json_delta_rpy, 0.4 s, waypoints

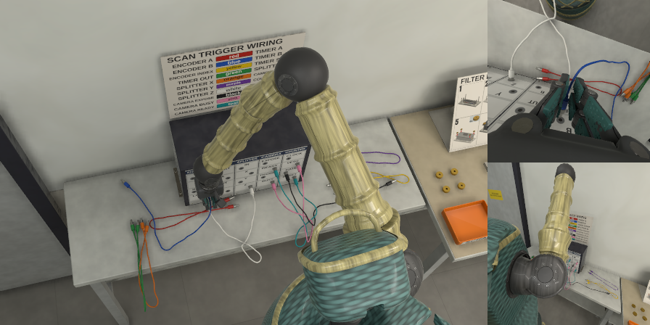R 616 -102 158, 4 -3 -100, 44 90 -1, 11. Base. Camera 11 340 1729, 36 -34 -87, -65 -76 3

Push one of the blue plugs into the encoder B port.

{"arm": {"position": {"x": 8.0, "y": 0.9, "z": 1.9}, "rotation": {"roll": 0.9, "pitch": 1.0, "yaw": -0.8}, "grip": 0.00}}
